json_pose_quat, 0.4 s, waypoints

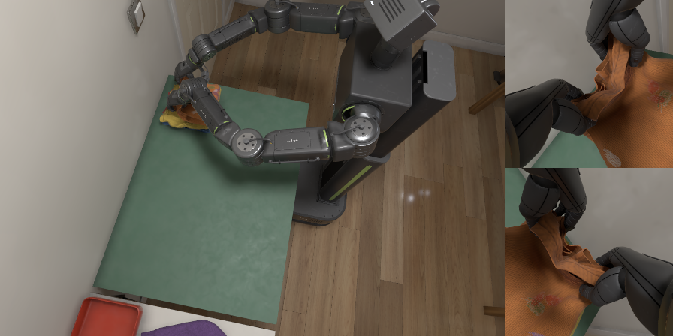R 672 -47 113, -8 -2 -100, 95 29 -8, 7, tips 14 35 102, 17 54 105, 3 54 105, -11 55 102, -23 54 92. L 663 58 113, -8 2 -100, -97 23 9, 8, tips 14 -39 102, 17 -58 105, 4 -60 105, -11 -58 102, -23 -60 92. Base. Camera 340 652 1155, 1 -36 -93, -98 -19 7
{"right": {"position": [0.672, -0.047, 0.113], "rotation": [0.024, -0.595, -0.802, 0.033], "gripper": 0.007, "thumb": [0.014, 0.035, 0.102], "index": [0.017, 0.054, 0.105], "middle": [0.003, 0.054, 0.105], "ring": [-0.011, 0.055, 0.102], "little": [-0.023, 0.054, 0.092]}, "left": {"position": [0.663, 0.058, 0.113], "rotation": [0.026, 0.619, -0.784, -0.035], "gripper": 0.008, "thumb": [0.014, -0.039, 0.102], "index": [0.017, -0.058, 0.105], "middle": [0.004, -0.060, 0.105], "ring": [-0.011, -0.058, 0.102], "little": [-0.023, -0.060, 0.092]}, "base": [0.000, 0.000, 0.000]}

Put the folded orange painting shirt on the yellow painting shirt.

{"right": {"position": [0.679, -0.045, 0.113], "rotation": [0.007, -0.596, -0.803, 0.014], "gripper": 0.044, "thumb": [0.013, 0.011, 0.104], "index": [0.017, 0.067, 0.105], "middle": [0.003, 0.067, 0.105], "ring": [-0.011, 0.067, 0.102], "little": [-0.023, 0.069, 0.092]}, "left": {"position": [0.670, 0.055, 0.112], "rotation": [0.013, 0.620, -0.785, -0.016], "gripper": 0.043, "thumb": [0.013, -0.012, 0.105], "index": [0.017, -0.067, 0.106], "middle": [0.004, -0.066, 0.105], "ring": [-0.011, -0.067, 0.102], "little": [-0.023, -0.069, 0.092]}}
